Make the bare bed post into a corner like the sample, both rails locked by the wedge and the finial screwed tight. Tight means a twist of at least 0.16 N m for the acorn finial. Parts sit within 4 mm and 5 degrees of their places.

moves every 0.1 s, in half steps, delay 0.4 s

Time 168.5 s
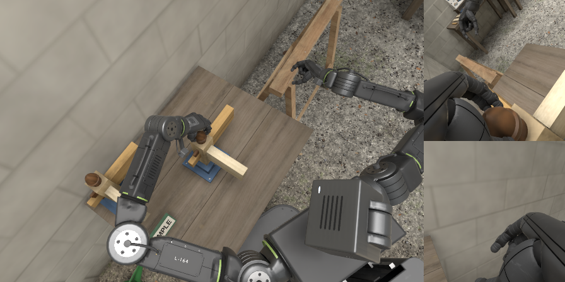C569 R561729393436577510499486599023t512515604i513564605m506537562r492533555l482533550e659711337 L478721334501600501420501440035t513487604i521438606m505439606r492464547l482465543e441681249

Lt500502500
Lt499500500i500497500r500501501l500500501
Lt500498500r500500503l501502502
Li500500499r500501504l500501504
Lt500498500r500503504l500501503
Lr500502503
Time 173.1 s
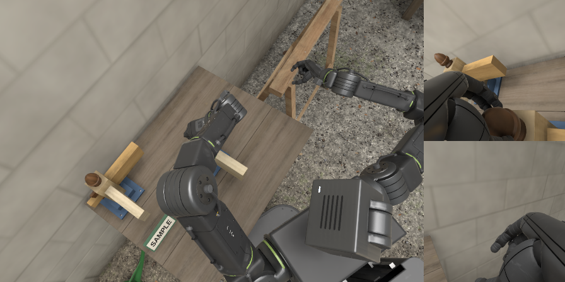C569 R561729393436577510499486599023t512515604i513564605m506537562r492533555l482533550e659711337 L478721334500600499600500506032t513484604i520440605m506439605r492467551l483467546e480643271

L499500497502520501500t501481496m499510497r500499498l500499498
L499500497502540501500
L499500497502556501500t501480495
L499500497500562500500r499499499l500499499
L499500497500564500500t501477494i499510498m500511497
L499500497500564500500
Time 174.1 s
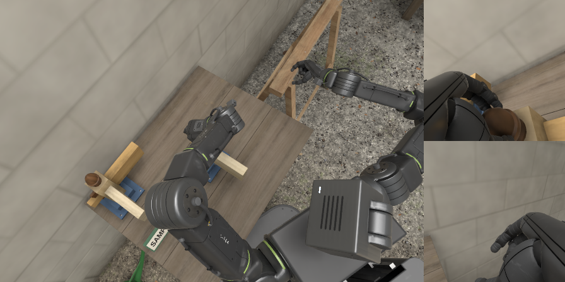C569 R561729393436577510499486599023t512515604i513564605m506537562r492533555l482533550e659711337 L478721334499600500594501465031t513484604i519440605m505440605r491465548l482466543e472643262

L497500497501562498500e423564457
L497500497501562498500
L497500497501562498500t499477494m500510496
L497500497502564501500
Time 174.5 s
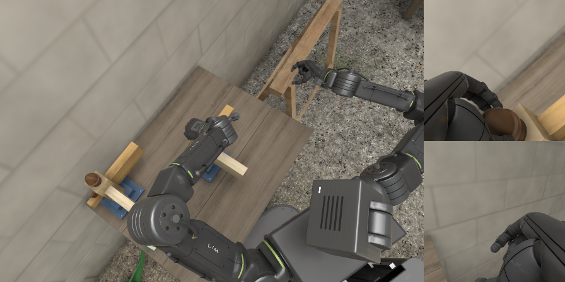C569 R561729393436577510499487599023t512515604i513564605m506537562r492533555l482533550e659711337 L478721334499600499571501430031t514484604i519440605m505440605r492464547l482465543e461649255

L497500497502564501500
L497500497501564498500
L497500497501564498500t497477494
L497500497501564498500e476534478
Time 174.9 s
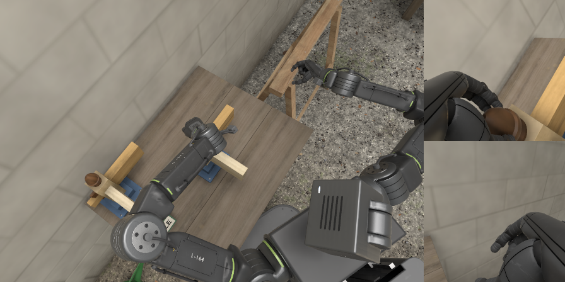C569 R561729393436577510499486599023t512515604i513564605m506537562r492533555l482533550e659711337 L478721334499600500546500411031t514484605i519440605m505440605r492464547l482465543e451657248

L497500497501564498500
L494500498501562498500
L494500498501562498500
L494500498501564498500
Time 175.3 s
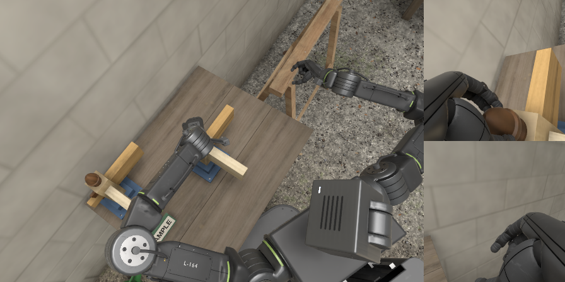C569 R561729393436577510499486599023t512515604i513564605m506537562r492533555l482533550e659711337 L478721334499600500510500400031t514484605i520440605m505440605r492464547l482465543e446663243

L496500499500564500500
L496500499500564500500
L496500499501564498500e492534520
L494500498501564498500
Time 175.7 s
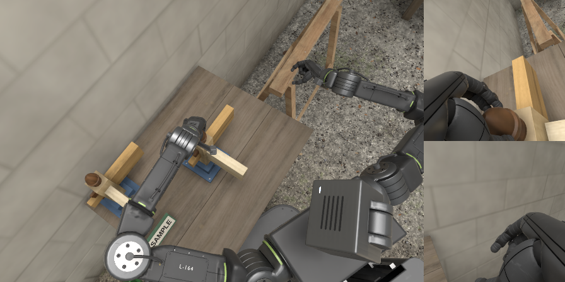C569 R561729393436577510499486599023t512515604i513564605m506537562r492533555l482533550e659711337 L478721334499600501469500405031t513483604i520440605m505440605r492464547l482465543e443670242

L496500499501564498500
L499500497500490500500t496479494i499512497m500511496
hold
hold
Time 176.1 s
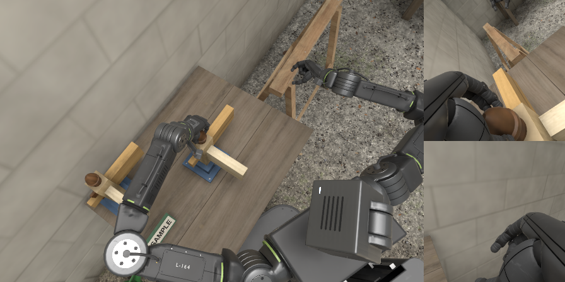C569 R561729393436577510499486599023t512515604i513564605m506537562r492533555l482533550e659711337 L478721334499600501440500420031t514483605i520440605m505439605r492464547l482465543e441676245

hold
hold
L498500499500508500500
L498500499500518500500
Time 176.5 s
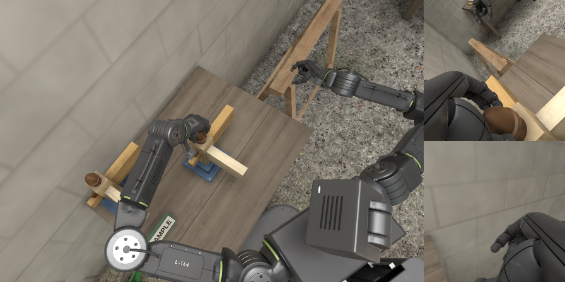C569 R561729392436577510499486599023t512515604i513564605m506537562r492533555l482533550e659711337 L478721333499600501438500422031t512483604i520440605m505439605r492464547l482465543e441676245

L498500499500526500500
L498500499499528497500
L498500499499520497500
hold
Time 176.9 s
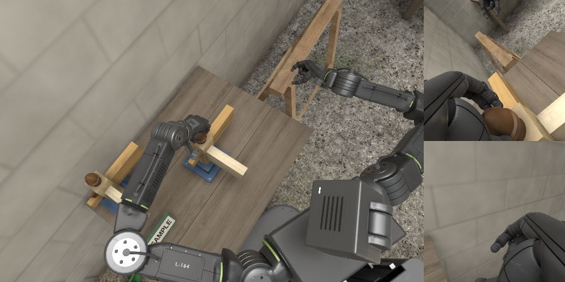C569 R561729393436577510499486599023t512515604i513564605m506537562r492533555l482533550e659711337 L478721333499600501436500423031t512483604i520440605m505439605r492464547l482465543e441676245

L499500497500504500500
hold
hold
Lt496484496i499508498m500508497
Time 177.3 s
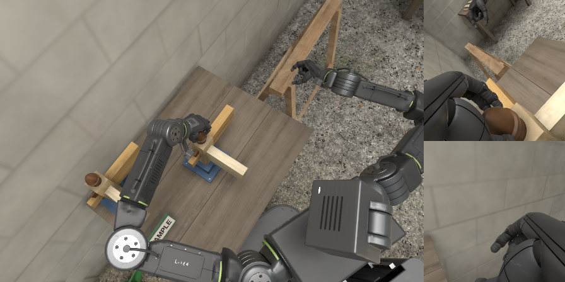C569 R561729393436577510499486599023t512515604i513564605m506537562r492533555l482533550e659711337 L478721334500600501428501431031t514483604i520440605m505439605r492464547l482465543e441679247

Lt499494499i500503499m500503499
Lt500501500i500499500m500499500
Li500499500m500499500
Lt499502500i500499500m500499500
Lt499502500i500498500m500498500
Lt499503500i500497500m500497500
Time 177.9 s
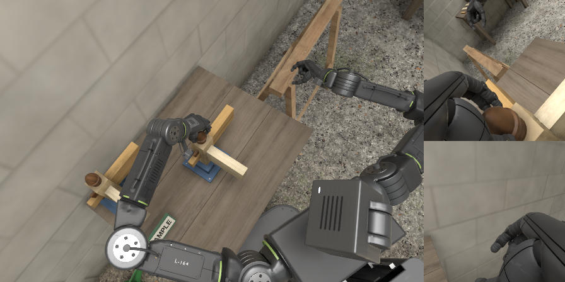C569 R561729393436577510499486599023t512515604i513564605m506537562r492533555l482533550e659711337 L478721334500600501427501432034t515484605i520438605m505438605r492464547l482465543e441679247

hold
L501498498i500499500r500500502l500502502
Lt499500500r500501503l500501502
Lr500502504l500502505
Lr500501505l500500503
Lr500500503l500500502
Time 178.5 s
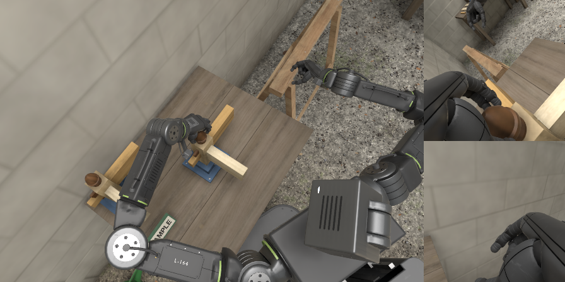C569 R561729393436577510499486599023t512515604i513564605m506537562r492533555l482533550e659711337 L478721334500600501427501432041t514488605i520434605m505435605r492464548l482465543e441679247

Lr500499503l501500501
Lr500500502l500500501
L501498498500498500500l500500501
L501498498500494500500l500500501
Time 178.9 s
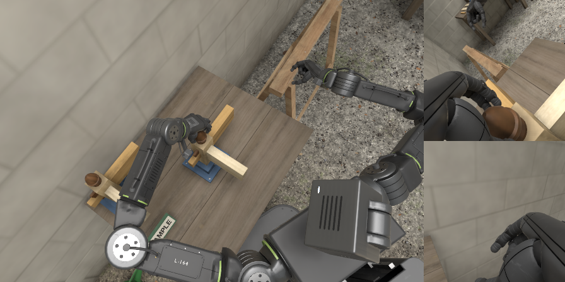C569 R561729393436577510499486599023t512515604i513564605m506537562r492533555l482533550e659711337 L478721334500600501427501432040t513488605i520434605m505434605r492466553l482466548e441679247

L499500497500468500500r500500501e503480486
L499500497499428502500
L499498497499390502500l501500501
L503496497502372501500e533412481
L503496497503364499500
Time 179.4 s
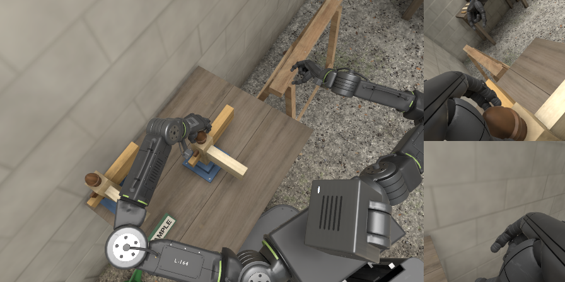C569 R561729393436577510499486599023t512515604i513564605m506537562r492533555l482533550e659711337 L478721334500600501430500428040t513487605i520434605m505434605r492466555l482467549e441678246

L503496499504362501500l500501501
L500496500502362501500e563418557
L500496500503362503500
L500496500503362503500e583436591
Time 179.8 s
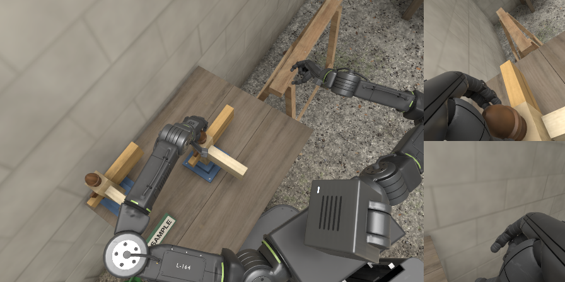C569 R561729392436577510499486599023t512515604i513564605m506537562r492533555l482533550e659711337 L478721334499600499481499402040t513487605i520434605m505434605r492466556l482467550e446665243

L501498498500362504500e605434599
L501498498499362504500e639424600
L501496498499360504500e649436597
L501494498500384504500
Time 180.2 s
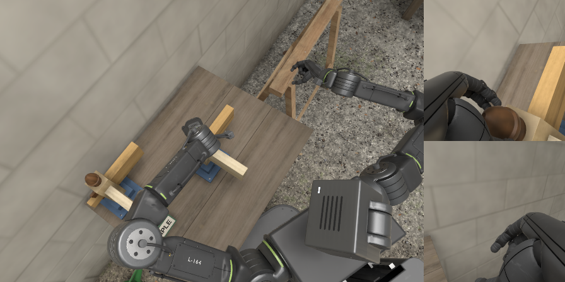C569 R561729393437577510499486599023t512515604i513564605m506537562r492533555l482533550e659711337 L478721334500600499557499418040t513487605i520434605m505434605r492466556l482468550e456653253

L501496498501426503500
hold
L498500495
hold
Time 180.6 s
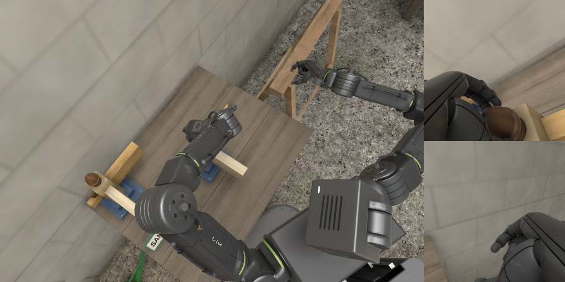C569 R561729393437577510499486599023t512515604i513564605m506537562r492533555l482533550e659711337 L478721334500600499599500484040t513487605i520434605m505434605r492466556l482468550e478642268

hold
hold
hold
Lt500495500i500505500m501505500
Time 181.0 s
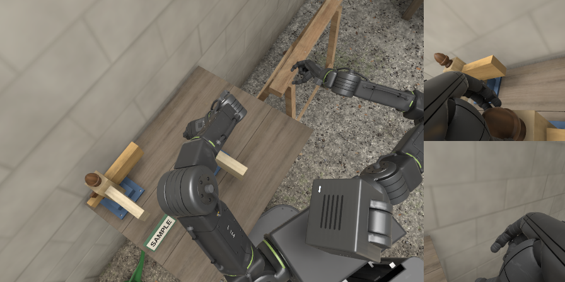C569 R561729393437577510499486599023t512515604i513564605m506537562r492533555l482533550e659711337 L478721334500600499600500506040t513488605i520434605m505434605r492466556l482468550e480642271

hold
Lt499495500m500505500
Lt500499500i499500500m500501500
Lt500490498i499504499m500504498r500500499l500499499
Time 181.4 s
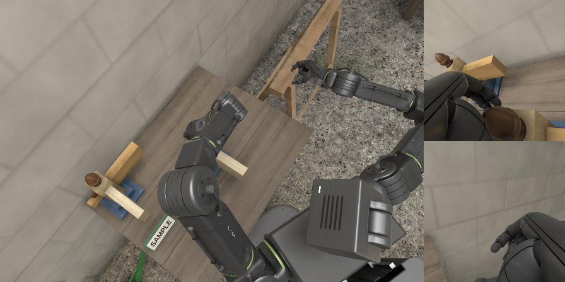C569 R561729393436577510499487599023t512515604i513564605m506537562r492533555l482533550e659711337 L478721334500600499600501506039t513487605i520436605m505435605r492466556l482468550e480642271

Lt501482496i499508499m500508498r500500497l501500498
Lt502477494i499511498m499511497l501500498
Ll501500498
Lt502477494i499512497m500512496r500500498l501500498
Lr500500498l500500498
Lr500500498l500500498
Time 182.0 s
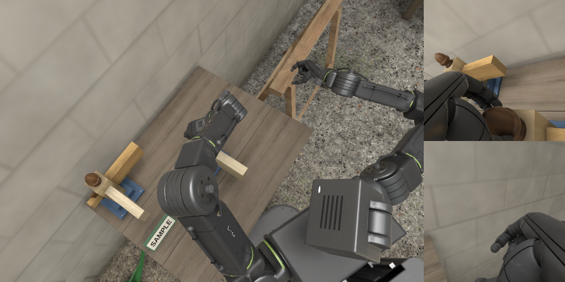C569 R561729393436577510499486599023t512515604i513564605m506537562r492533555l482533550e659711337 L478721334500600499600501506032t513483604i520439605m505438605r492466553l483467548e480642271

hold
Lr500500498l500500498
hold
L499500497500504500500
L499500497500522500500r500499498l500499499e497496490
L499500497500540500500
L499500497500556500500
L500500500500562500500
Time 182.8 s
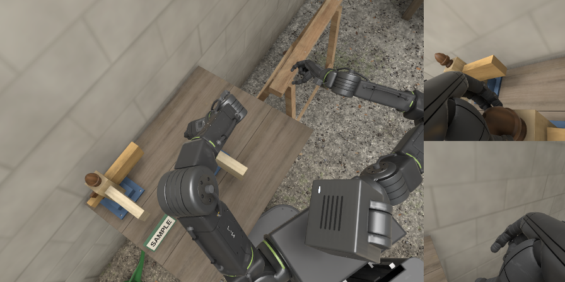C569 R561729393436577510499486599023t512515604i513564605m506537562r492533555l482533550e659711337 L478721334500600499600501506032t512483605i520439605m505438605r492466549l482467545e480642271

L499500497500500500500
L499500497t497477493r499499499l500499499
hold
hold
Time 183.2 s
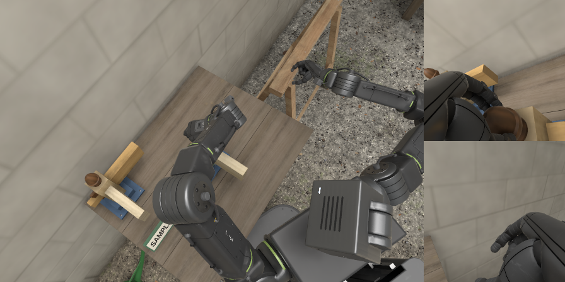C569 R561729392436577510499486599023t512515604i513564605m506537562r492533555l482533550e659711337 L478720334499600499597501475031t516483605i520439605m505439605r492465548l482466544e477641266

hold
hold
L500500496500510500500
L500500496500520500500e494496489
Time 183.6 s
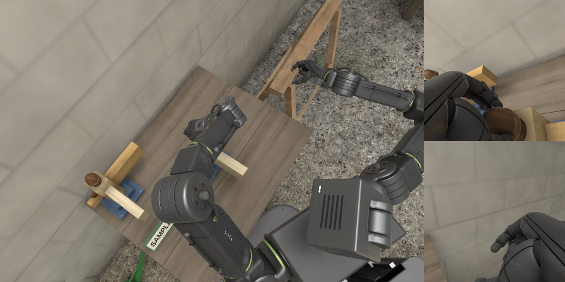C569 R561730393436577510499487599023t512515604i513564605m506537562r492533555l482533550e659711337 L478720334499600499599501488031t513483605i520440605m506439605r491464547l482465543e478642267

L498500495500526500500
L500500496501528498500
L499500497501520498500
hold
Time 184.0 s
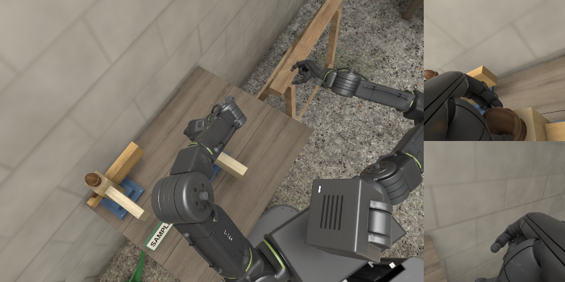C569 R561729393436577510499486599023t512515604i513564605m506537562r492533555l482533550e659711337 L478720334499600499599501483031t514483604i520440605m505439605r491464547l482465543e477642267

L499502497500504500500
Lt496478494
hold
Lt495478494
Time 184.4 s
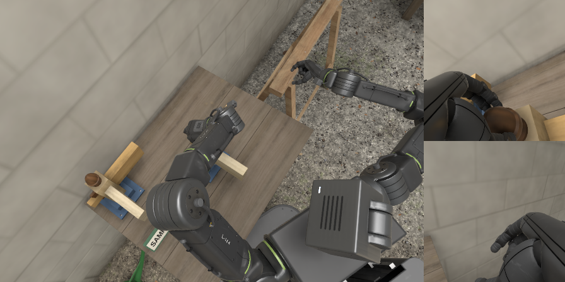C569 R561729393436577510499486599023t512515604i513564605m506537562r492533555l482533550e659711337 L478720333499600499596501472030t516482604i520439605m505440605r491464547l482465543e475641264

Lt497489498i500506499m500505499
Lt500499500i500500501m500500501
Lt500501500i500499500m500499500
Lt500501500i500498500m500498500
Lt500502500m500498500
Lt500502500i500497500m500497500
Lt500503500m500497500
Lm500498500
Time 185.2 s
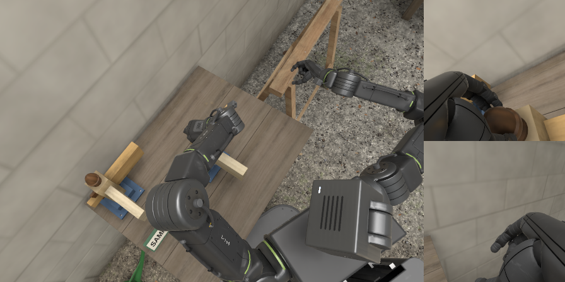C569 R561729393436577510499486599023t512515604i513564605m506537562r492533555l482533550e659711337 L478720333499600499596501471034t516484605i520438605m505438605r491464547l482465543e475641264

Lt498502500r500500503l500500502
Lt497500500r500501503l500501503
Lr500500504l501502505
Lr500501504l500501503
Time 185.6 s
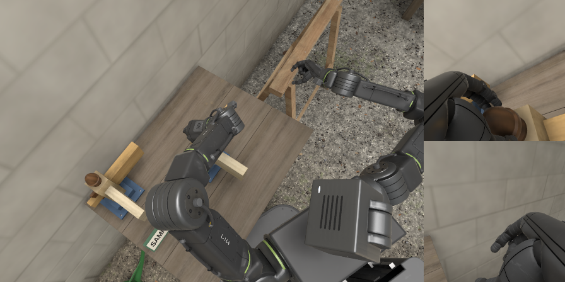C569 R561729393436577510499486599023t512515604i513564605m506537562r492533555l482533550e659711337 L478721333499600499596501471040t516487605i520435605m505435605r491464547l482465543e475641264

L499498497r500500503l500500503
Lt499500500
Lr500500502
Ll501500501
